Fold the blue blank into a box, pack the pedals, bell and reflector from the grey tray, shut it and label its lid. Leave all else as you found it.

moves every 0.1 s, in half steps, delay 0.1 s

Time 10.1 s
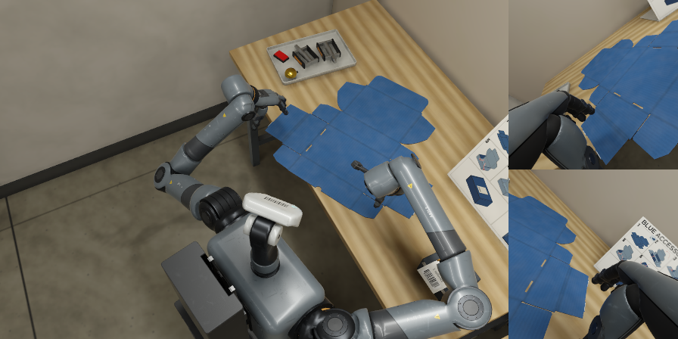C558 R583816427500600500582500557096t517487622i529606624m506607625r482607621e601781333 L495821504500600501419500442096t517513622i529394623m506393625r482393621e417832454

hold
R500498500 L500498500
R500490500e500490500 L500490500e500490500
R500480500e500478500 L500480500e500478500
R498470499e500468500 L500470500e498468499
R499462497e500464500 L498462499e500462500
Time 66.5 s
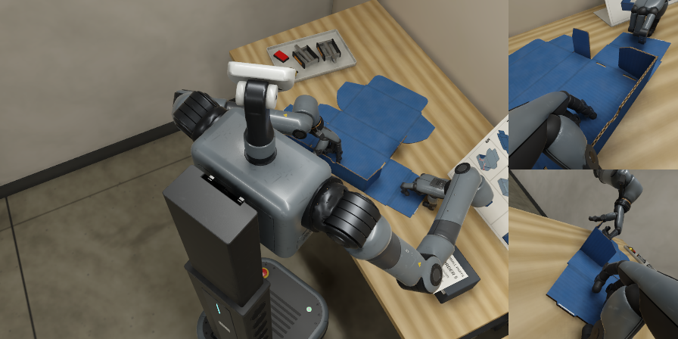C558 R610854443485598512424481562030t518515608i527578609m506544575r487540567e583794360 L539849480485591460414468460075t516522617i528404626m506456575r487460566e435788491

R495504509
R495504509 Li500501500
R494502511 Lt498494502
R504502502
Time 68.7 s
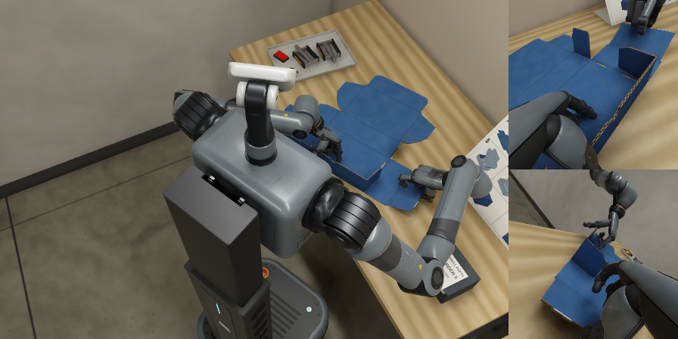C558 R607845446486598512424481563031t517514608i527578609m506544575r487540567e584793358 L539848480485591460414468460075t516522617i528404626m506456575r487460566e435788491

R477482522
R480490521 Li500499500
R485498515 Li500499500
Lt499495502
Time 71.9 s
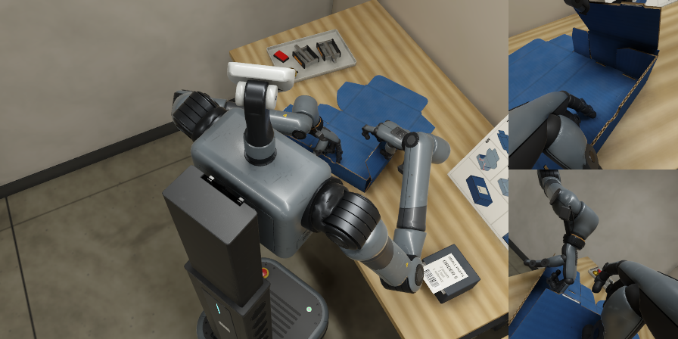C558 R575820474476592530443461573030t517515608i527578609m506544575r487540567e574801363 L539849480485591460414468460076t516522617i528402625m506456575r487460566e435788491

R468530530514500512500t501500500 Li500499500
R488514514 Li500500501
R514486496494500494500
R534462480484498487500
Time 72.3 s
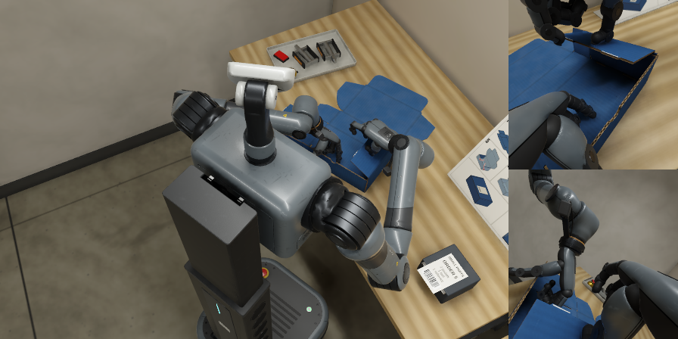C558 R567824481469586539447450569030t517515608i527578609m506544575r487540567e568804365 L539848480485591460414468460076t516522617i528402626m506456575r487460566e435788491

R546452470481498485500t500499500 Li500499499
R552454467481496485500 Li500497499
R556458464483494486500 Li500496498
R556462464483494489500 Li501493498
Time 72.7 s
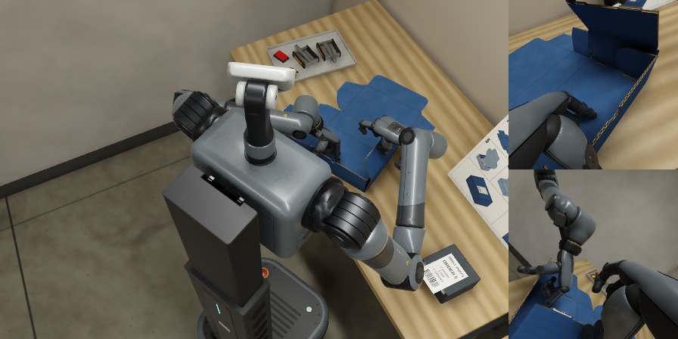C558 R575815474477593528442464573030t518514608i527578609m506544575r487540567e577799364 L539849480484590460414468460076t516522617i528404626m506456575r487460566e435788491

R538476475488496493500 Li501492497
R518492492495498497500 Li501490496
Li501489496
Li501487495
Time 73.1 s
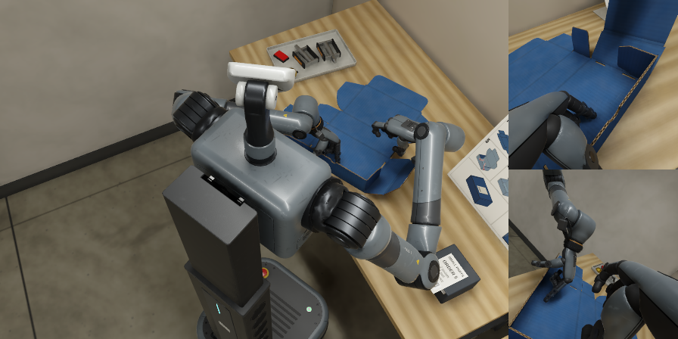C558 R583809467482596520438474574030t518514608i527578609m506544575r487540567e583795363 L538849480484590460414468460076t516522617i528403626m506456575r487460566e435788491

Li501486495
Li502485494
Li502485494
R505506507 Li502486494
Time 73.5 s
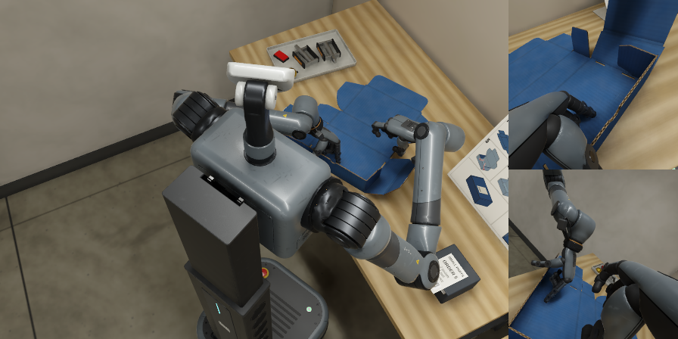C558 R583809467482596520438474574030t518514608i527578609m506544575r487540567e583795363 L538849479484590460414468460078t516522617i529399625m506456575r487460566e435788491

hold
hold
hold
R490510501492512502500t499496505i500505506
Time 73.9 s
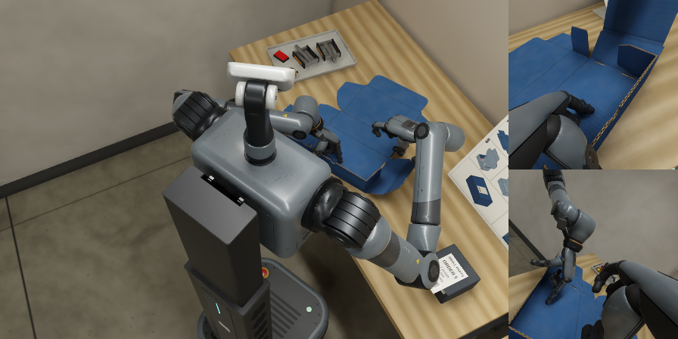C558 R583809468482596520438474574030t518514608i527578609m506544575r487540567e583795363 L538849479484590460414467461081t516522617i529393623m506456575r487460566e435788491

R478516499482522504500t499491512i500510514e482512490 Li501493497
R472520501479528505500t499485515i500512515 Li501494497
R473520504479528505500t500482511i501514510
R474522502479528505500t500482503i501513503 Li500496498
